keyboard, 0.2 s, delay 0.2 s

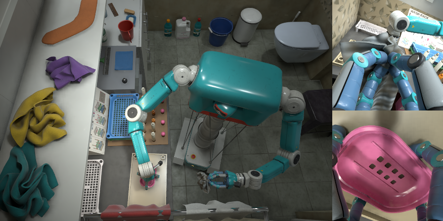R -83 1296 175, 0 100 -1, -13 -1 -99, 125, tips 0 -69 123, 41 0 123, 0 70 124, -44 0 123. L 225 1068 128, -100 2 0, -2 -92 40, 2, tips 0 8 123, 9 0 122, 0 -7 120, -8 0 122. Base. Camera 1316, 1 91 42, 100 -1 0

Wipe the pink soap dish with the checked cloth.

R> d1 r21 x15 L> r3 w3 l1 x2
